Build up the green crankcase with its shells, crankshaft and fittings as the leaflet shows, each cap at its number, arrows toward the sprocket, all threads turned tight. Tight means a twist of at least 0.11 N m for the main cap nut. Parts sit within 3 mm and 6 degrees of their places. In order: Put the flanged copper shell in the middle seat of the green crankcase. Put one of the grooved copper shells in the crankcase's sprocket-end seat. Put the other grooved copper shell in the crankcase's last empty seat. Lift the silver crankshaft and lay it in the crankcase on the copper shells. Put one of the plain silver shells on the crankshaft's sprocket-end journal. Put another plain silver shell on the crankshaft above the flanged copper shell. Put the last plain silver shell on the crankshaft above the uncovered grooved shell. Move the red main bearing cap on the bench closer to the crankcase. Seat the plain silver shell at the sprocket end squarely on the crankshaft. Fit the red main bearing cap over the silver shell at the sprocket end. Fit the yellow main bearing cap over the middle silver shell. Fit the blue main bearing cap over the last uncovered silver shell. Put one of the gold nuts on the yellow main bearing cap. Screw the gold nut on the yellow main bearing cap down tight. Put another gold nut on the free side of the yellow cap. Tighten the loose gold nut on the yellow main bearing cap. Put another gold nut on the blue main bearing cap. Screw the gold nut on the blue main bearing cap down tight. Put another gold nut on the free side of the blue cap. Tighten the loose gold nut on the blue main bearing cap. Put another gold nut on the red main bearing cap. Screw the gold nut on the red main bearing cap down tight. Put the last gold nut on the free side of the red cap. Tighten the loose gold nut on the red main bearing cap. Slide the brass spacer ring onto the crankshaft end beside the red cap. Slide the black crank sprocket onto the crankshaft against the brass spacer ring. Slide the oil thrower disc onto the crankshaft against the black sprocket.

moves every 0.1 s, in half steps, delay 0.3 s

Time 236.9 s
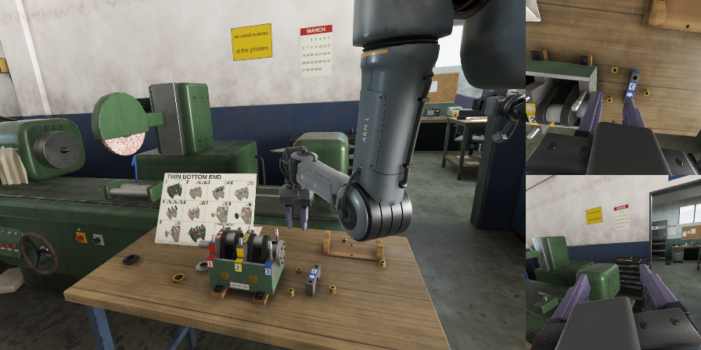C516 R658505469487481597599490512080e730510363 L524599442500600500593500462034e541544353

L523588495
L512570498
L502546498
L500520500
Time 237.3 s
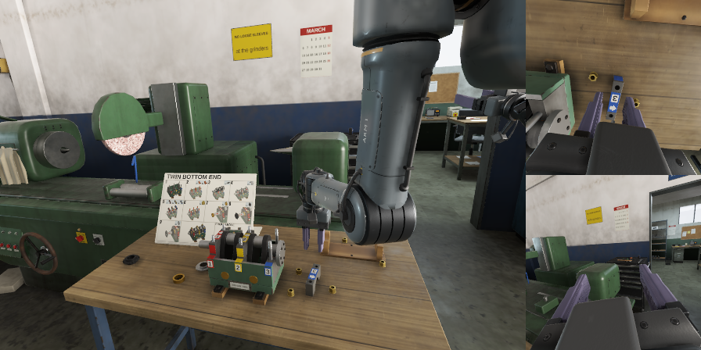C516 R658505469487481597599490512080e730510363 L533616440500600499592500460034e540544351

L500504500
L500500500
hold
L500502502500500500510
